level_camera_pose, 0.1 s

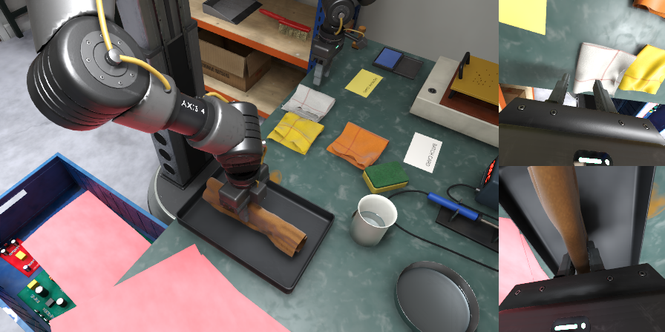R -2 684 401, 8 100 -6, 60 0 80, 22. L 216 665 854, -4 100 -5, -57 -7 -82, 45. Base. Camera 741, 0 79 61, 100 0 0
R500671350508600494560500580022 L554666463496600495443493418045 B500500500

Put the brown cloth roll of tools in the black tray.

R498673349508600494560500580018
